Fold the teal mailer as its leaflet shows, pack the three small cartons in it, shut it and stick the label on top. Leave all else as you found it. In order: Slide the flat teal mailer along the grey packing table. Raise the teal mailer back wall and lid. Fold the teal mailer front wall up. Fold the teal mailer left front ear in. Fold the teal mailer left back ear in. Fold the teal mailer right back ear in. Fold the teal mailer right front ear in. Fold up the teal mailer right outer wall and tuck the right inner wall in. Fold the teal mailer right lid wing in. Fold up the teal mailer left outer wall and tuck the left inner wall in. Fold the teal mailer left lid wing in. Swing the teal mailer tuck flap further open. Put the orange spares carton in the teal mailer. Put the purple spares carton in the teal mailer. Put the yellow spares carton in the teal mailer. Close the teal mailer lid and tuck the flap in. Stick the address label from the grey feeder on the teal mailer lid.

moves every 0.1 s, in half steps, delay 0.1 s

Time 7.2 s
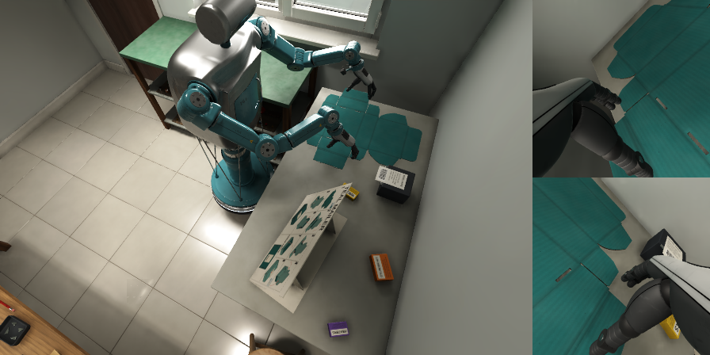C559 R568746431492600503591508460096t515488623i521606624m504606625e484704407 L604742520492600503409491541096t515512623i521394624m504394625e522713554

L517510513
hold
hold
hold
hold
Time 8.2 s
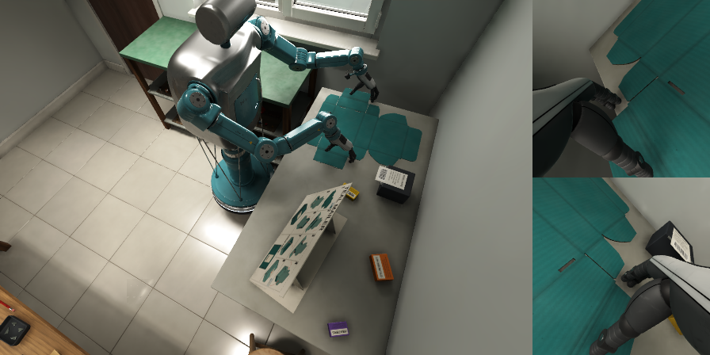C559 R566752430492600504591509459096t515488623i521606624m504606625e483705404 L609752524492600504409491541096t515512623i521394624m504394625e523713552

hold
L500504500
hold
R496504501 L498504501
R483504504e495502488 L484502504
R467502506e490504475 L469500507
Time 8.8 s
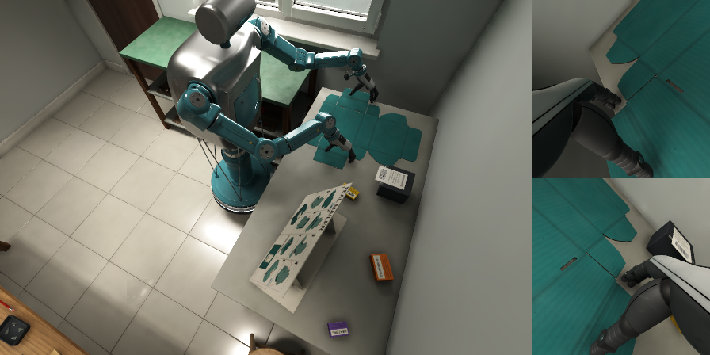C559 R566753430493600504591508459096t515488623i521606624m504607625e482705403 L608753524493600503409492541096t515512623i521394624m504393625e523714552

R457502506m500497501e485510471 L459500506501502502500m500502501
R456502503 L456500503
R455502499500502502500m500497501 L457500499m500502501
R452502496 L456502495
R451502491m500497501 L455502491m500502500
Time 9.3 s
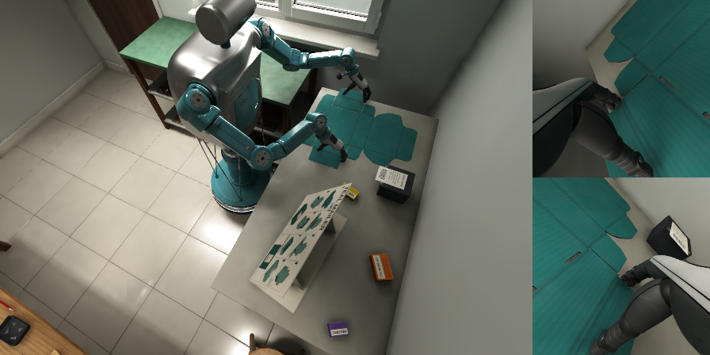C559 R556753431493600503591508459096t515488623i521606624m504608625e477708397 L598753525493600504409492541096t515512623i521394624m504393625e515717557

R451502490 L452502488
R450502487 L450502485
R446502484m500497500 L451502483
R445502480501502502500 L449502481500502502500
R446502478 L447502480
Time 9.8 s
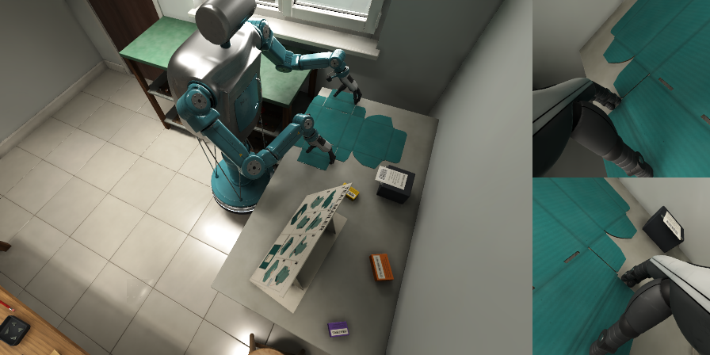C559 R543753429493600503591508458096t515488623i521606624m505606626e468713389 L586753521493600504409492541096t515512623i521394624m504394625e506721561

R444502475e462504463 L446502476m501502500
R443502473 L447502474
R443502471m499499501 L445502472
R441502471m499500501 L444502469
R441502466 L442502467
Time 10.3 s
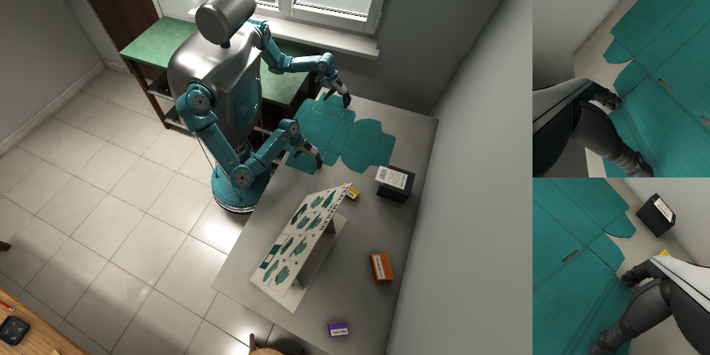C559 R528753422493600504590508458096t515488623i521606624m505605625e457715380 L571753515493600504410492542096t515512623i521394624m504394625e496725562

R439502464m499499500 L441500464m500501501
R438504461500502502500 L440500462
R441502464 L443502463m500500501
R460502477 L462502478500502502500
R485498492 L483498494
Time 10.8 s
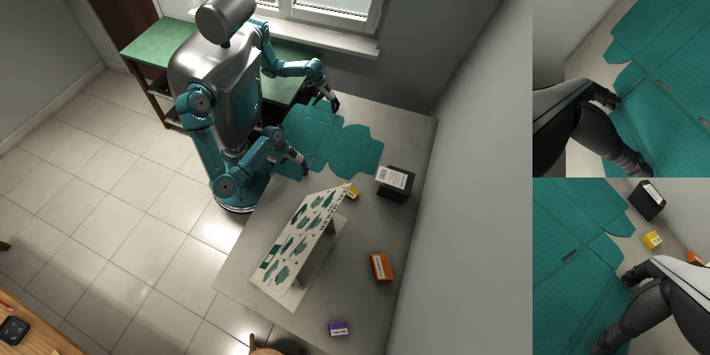C559 R512753413493600504590508457096t515488623i521606624m504607625e442714370 L556753506493600504410492542096t515512623i521394624m504394626e487728560

R503480497e512490493 L502480499m501501500
R509460496 L511462497
R509468496m501500500 L509468496
R504488499m501501500 Lm500499499
L500498500
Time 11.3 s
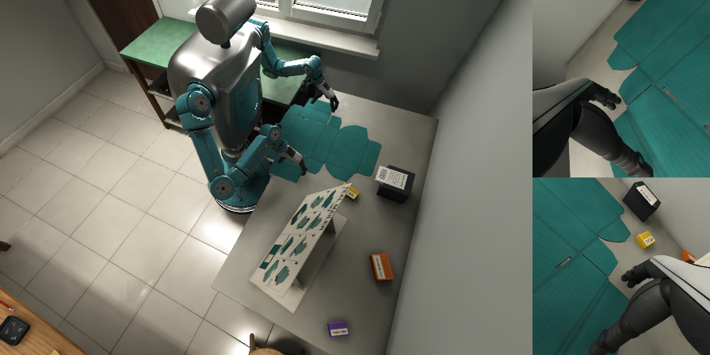C559 R511747412492600504590508457096t515488623i521606624m504605625e443712368 L555747504492600504410491543096t515512623i521394624m505394626e490728559

Lm499499500
B499500500
B490499500
B476497500
L496498501500500498500 B461496499
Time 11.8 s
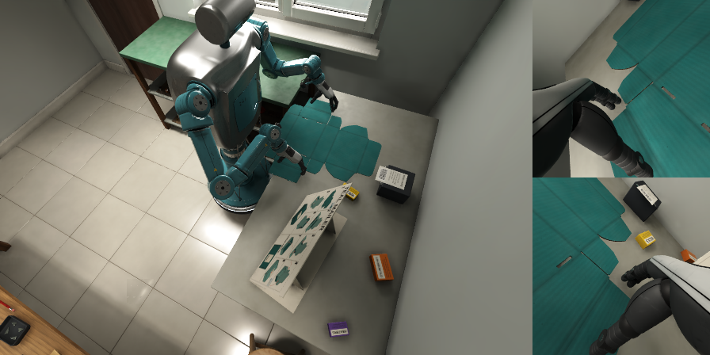C559 R509747412492600504590509457096t515488623i521606624m504606626e441712368 L553747505491600504410491543096t515512623i521394624m504393626e489728559

B453495499
B453495499
B460496499
B474498499
B490499500
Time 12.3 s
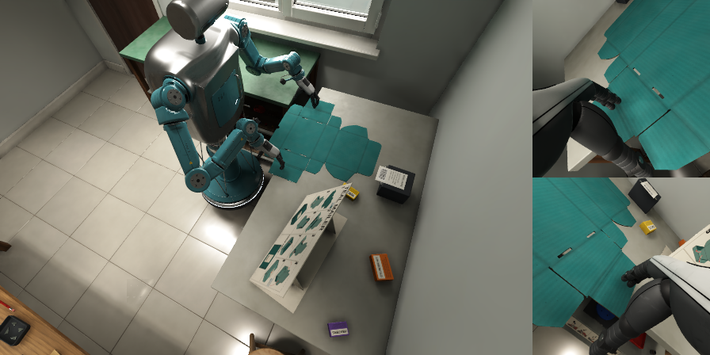C559 R485747420493600504590508457096t515488623i521606624m504606626e419712376 L530747512493600504410492543096t515512623i521394624m504393626e467728566

hold
L504502499
hold
hold
hold
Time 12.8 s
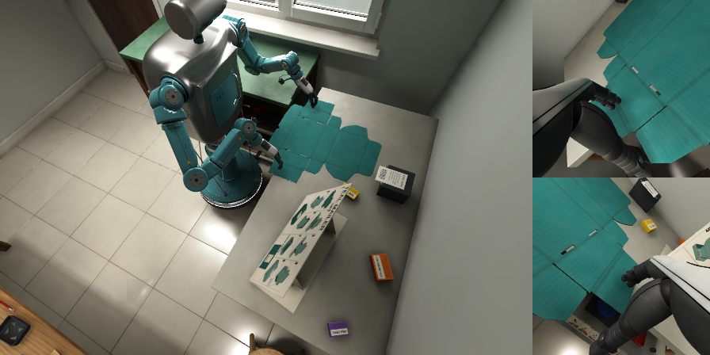C559 R485747420492600504590508457096t515488623i521606624m504606626e417712377 L529747513492600504410491543096t515512623i521394624m504393626e465728567

R505496497504502501500i500499500 L499498496500502500500
R532478481518512501500t500506501i500494501m500494500 L492488475498510500500
R561458462535522501500t500511501i500489501m500488500 L486480449499518498500
R576448451545526501500t500512501i500486501m500489500 L481490423497526497500
R576448453548526500500t500513500i500487500m500489500 L476504409497532497500
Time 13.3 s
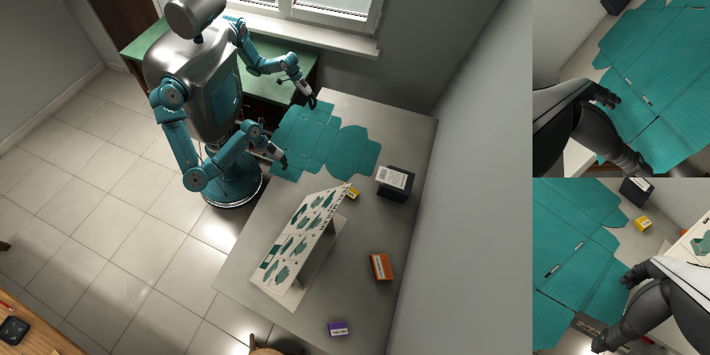C559 R494741416493597522585517450086t515496624i521597625m504598626e418710376 L527744505494600504414493551096t515512623i521394624m504393626e467728565

R572460461548528500500t500512500i500488500m500488500 L472510406497534497500
R568476468549532500500t500505500i500496500m500489500 L473510404495534495500
R565490473554534499500t500505500i500496500m500495500 L475512405495534497500
R562496477554534499500m499500500 L475512405495534497500
R561500480554532499500t500511500i500493500m500499500e518508517 L473512404495534497500
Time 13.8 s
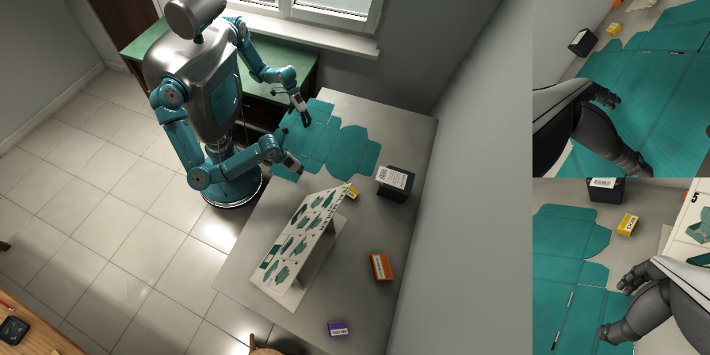C559 R513733408505576565569544443061t515508624i521584625m505584626e424709377 L520747480498600502434497575096t515512623i521394624m504393626e472730554

R560502482554532499500t500501500i500499500 L475512411497530497500
R560502482556534500500t500508499i500495499m500495499 L485520445497520497500
R560502482556534500500t500497500i500503500m500499500 L494530482
R560502484553534501500 L498528501
R561502487553534501500 L500518502496500499500
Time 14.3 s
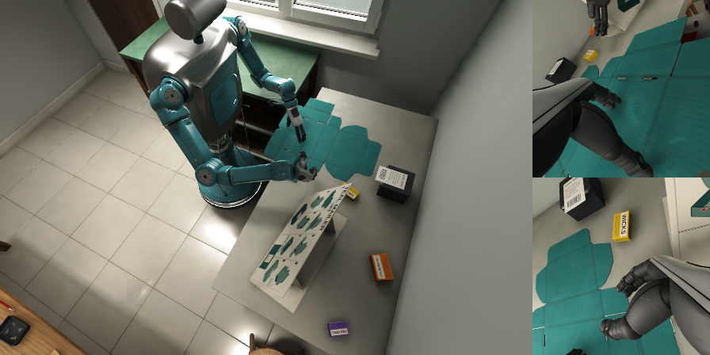C559 R530731404529535589553572455052t515514624i521581625m504582625e431711383 L516753465501600500449500586096t515512623i521394624m504393626e474731545

R561502487553534501500i500501500 L499510504485500492500
R556502490551532501500 L496510507477500486500
R534502494531520500500 L496508509473502483500
R513502497510508501500 L494508509473504483500
L494508507473506485500m501500500
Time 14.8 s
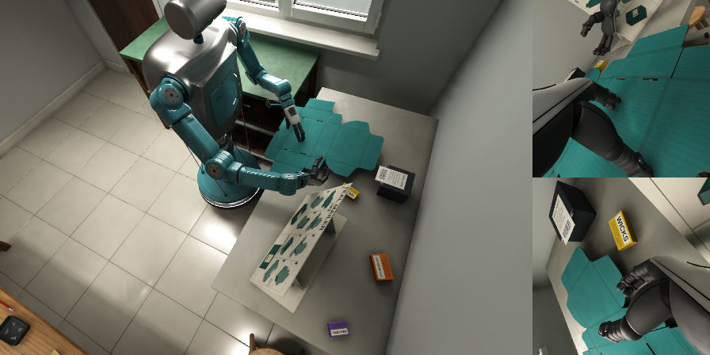C559 R543730402550500587543587475056t515511624i521583625m504583626e439711391 L516754465511598483452521585096t515513623i521394624m504393625e467732553

L496508507474506487500
L499508506484504492500
hold
Lt501499500m500501500
R500500500 L500506500500500500500
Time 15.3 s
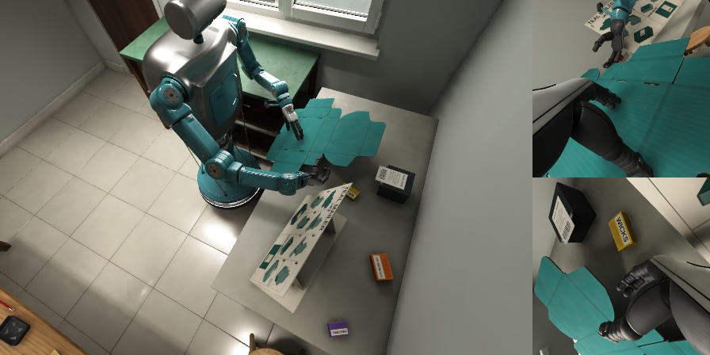C559 R544730402550500586543587475056t515511624i521583625m504583626e439711391 L515754466518593468457537582096t515513623i521394624m504393625e461731562

Lm500502500
R503500505 Lt501498501
R522500537
R543500573
R553500590 Lt501497501
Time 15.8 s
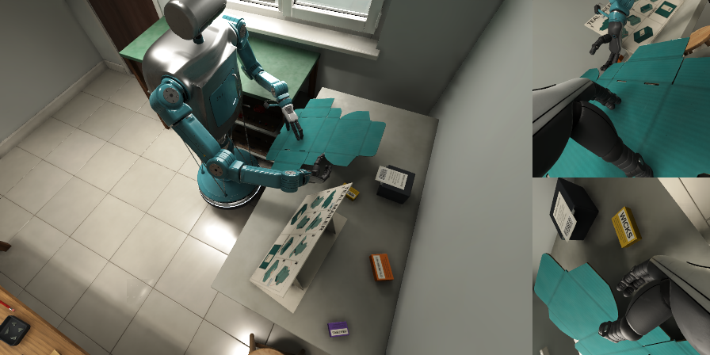C559 R546730407550500587543587475056t515511624i521583625m504583626e440711393 L515754465518593468457537582096t515513623i521394624m504393625e461731562

R550502585 L502506500501498502500
R532502554499498496500 L502506499513496507500m500502501
R510506517496496493500 L505504495523494514500
R498508500493494488500 L508504494529494518500m499503501
R494510500491492485500 L508506494530494518500m499503501
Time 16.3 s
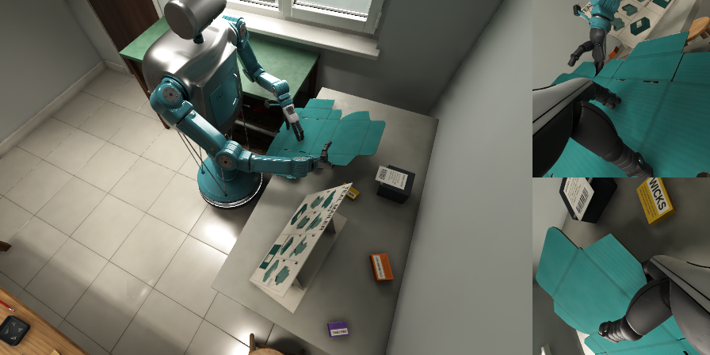C559 R555731421548500588547584474057t515511624i521584625m504583626e448710402 L516754465513597478453526584096t515512623i521394624m505393625e463731558

R491512504492492483500 L507508496532496521500t501498500
R484508504492488482500t500497500i500501500m500502500 L507512498534496521500t501500500
R474490506489474472500m500502499 L504512501525498517500t500502499
R463472509485462461500t500497500i500501500m500502499
R449466512480462458500t500492500i500506500m500507499 L501512504m498502502
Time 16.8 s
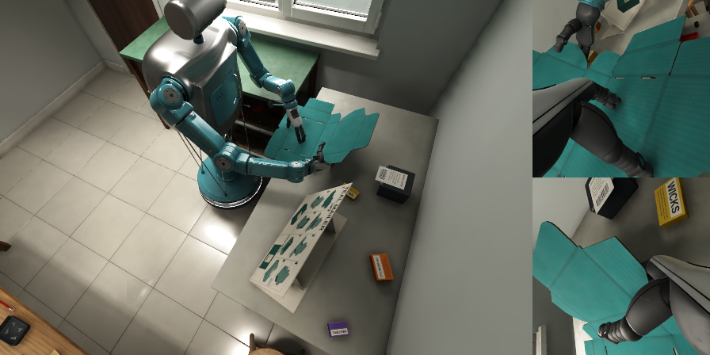C559 R549731423534500594567570476063t515509624i521587625m504587625e445712402 L516753464501600499450501586096t516511623i521394624m505394625e474731546

R442470516478466457500t500496500i500502500m500503500 L501512504505498503500m498502502
R437474519476468457500t500492500i500507500m500507500
R435476520477468459500t500489500i500510500m499511500e460518479
R425476526484468475500t500487499i499511500m499515499e457514473 Lm498502501
R417480534486466490500t500497500i500504500m499505500 Lm497502501
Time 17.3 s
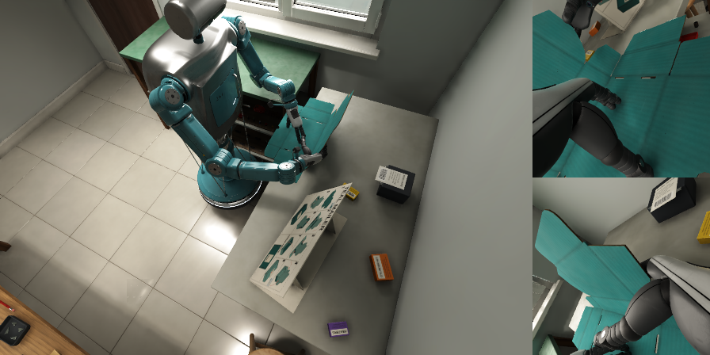C559 R532724427506513599593535490090t515497625i521602625m504602625e437717398 L516753464501600499450502586096t516512623i521394624m505394625e474731546

R425492535482464491500t500496500i500503499m500504500
R442502526476462488500t500495499i500506498m500504500
R454510519471458482500i500505498m501503500
R465514514473462483500i500501499m501500500 Lm498501501
R500508502496494493500i500498501m501497501
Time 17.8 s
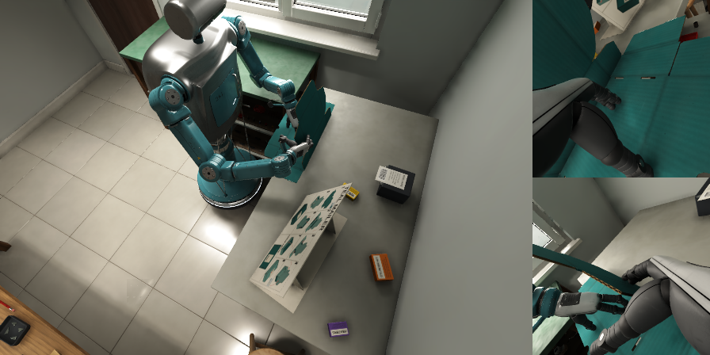C559 R514724434476535591596524516096t515489623i521608623m504613624e431717392 L516753464501600499450502586096t516512623i521394624m504394625e474731546

R535500486519528505500m500495502
R551496478531544510500m500495502
R557496478532548512500m499495501
R564504475532546521500m499495501 Lm497501501
R569512474531542531500m499495500
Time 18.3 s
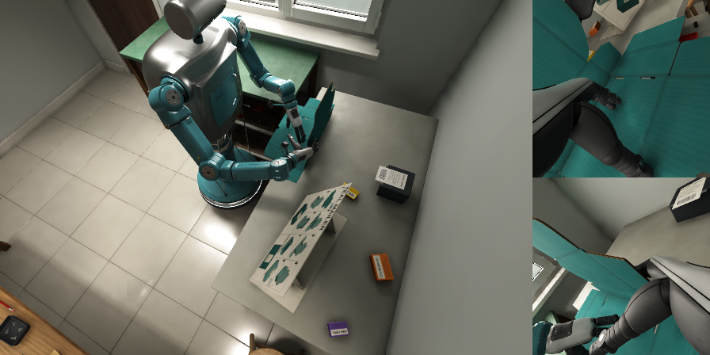C559 R524723431501517599596528494096t515488623i521606624m504609625e430720396 L516753464501600499450502586096t516512623i521394624m504394625e474731546

R575516474528538536500e527484499
R572518475526536536500e531478493
R548512481517524523500m500501500
hold
R505502497m500502500
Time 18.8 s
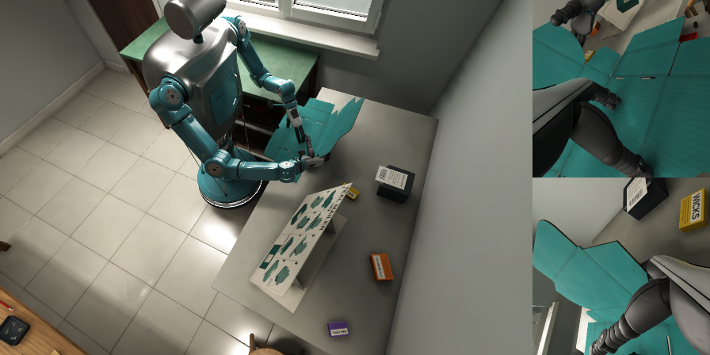C559 R540725425525500597582554479096t515488623i521606624m504605625e436717397 L516753464501600499450502587096t516512623i521394624m504394625e474731546

R502502499500502502500
hold
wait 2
Lm498501500
R502502499
hold
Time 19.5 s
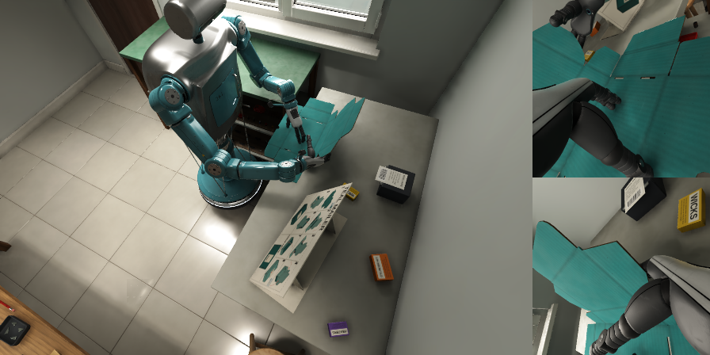C559 R540726425526500597581554478096t515488623i521606624m504606625e436717397 L516753464501600499450502587096t516512623i521394624m504393625e474731546

R504502499
hold
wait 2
R500500500
Lm498502502
hold
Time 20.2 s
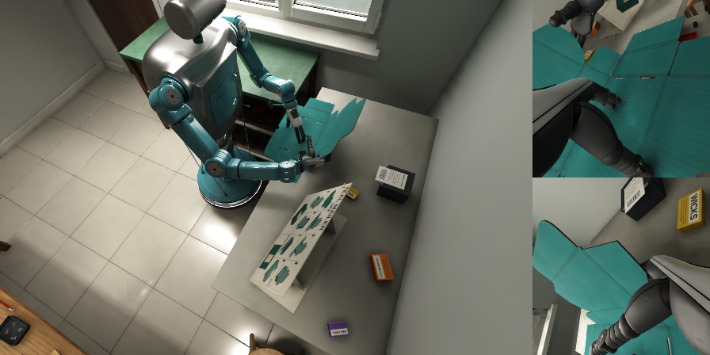C559 R541726425526500597581554478096t515488623i521606624m504606625e436717397 L516754464501600499450501587096t516512623i521394624m504393625e474731546

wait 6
Ri501500500
hold
hold
hold
hold
hold
Ri499501500
Ri499502499
hold
Ri500501500
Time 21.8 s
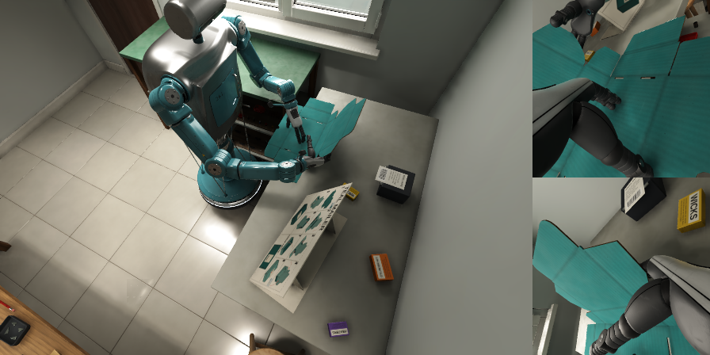C559 R540726425526500597581554478096t515488623i521606624m504606625e436717397 L516753464501600499450502587096t516512623i521394624m504394625e474731546

hold
Lm497502500
hold
Ri500499500
hold
hold
Lm498502502
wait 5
Ri500499500
Ri500498500
Ri500497501 L507498512t500499501i500501500m498503501
Ri500496501 L517472523505494503500
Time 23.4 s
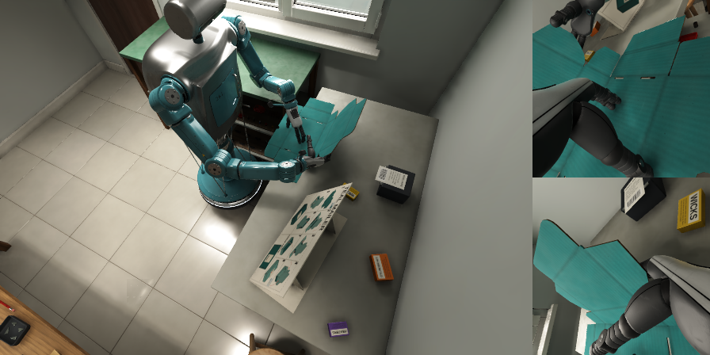C559 R540726425526500596581554478096t515488623i521604624m504606625e436717397 L516753464501600499450502587096t516512623i521394624m504394625e474731546

Ri500497501 L531460541503490503500e518492509
Ri500501500 L546472563502488500500m501500499e513490528
R500500500i500504500 L556492578502488500500m502499499
Ri500504499 L562498582500486500500m502498499
L562496582500486500500
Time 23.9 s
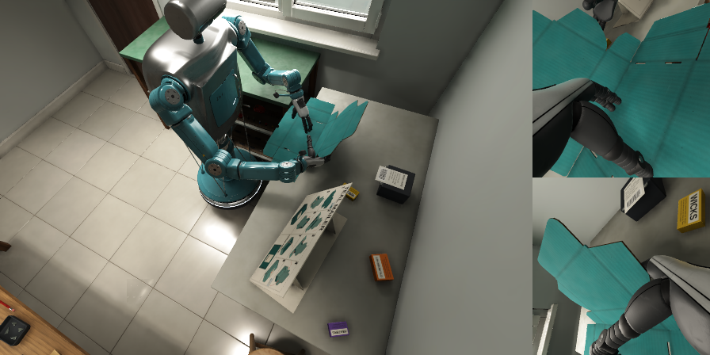C559 R541726425526500596581555478096t515488623i521604625m504606625e436717397 L525748477500600501443499582096t516511623i521395624m503396626e477729552

Ri500501500 L562498582500486500500
L562498582500486500500
L562498582500486500500
L562498582500486498500
L560498581500486498500e505484528
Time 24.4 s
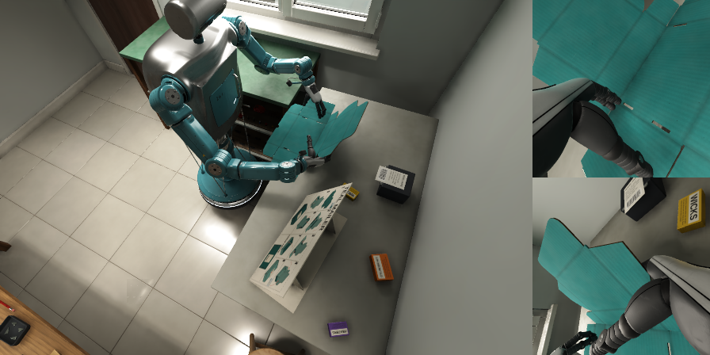C559 R541726425526500596581555478096t515488623i521606624m504606625e436717397 L542747499500600500433500574096t516511623i521395624m504395625e479724565

L552510571500488500500
L539536551500490500500
L523550531
L509548513
R489496501496492493500 L500536502
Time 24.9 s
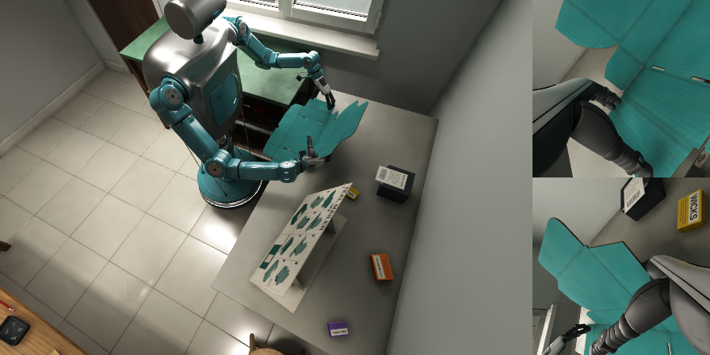C559 R541726425526500596581555478096t515488623i521606624m504606625e436717397 L554753515500600500426500568096t516511623i521395624m504395625e479722570

R473492508488480482500
R462488511482474475500 Lm499499501
R458486512478470474500 Lt500499500
R452486517481470479500 Lm498498501
R447488523486472490500 Lm498497502
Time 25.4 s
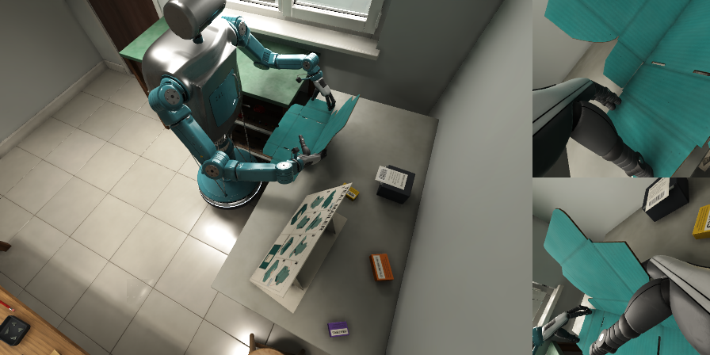C559 R532724427510509599591538487096t515488623i521606624m504606625e434717395 L555754515503600499426503567096t515512623i521395624m505396624e478722570

R446494527488472497500 Lt500498501
R453504523485472494500
R466516520482468491500m501498500 L498528501m498496502
R476524514476466488500 L498528501504498507500
R483530510475464483500 Lt501497501
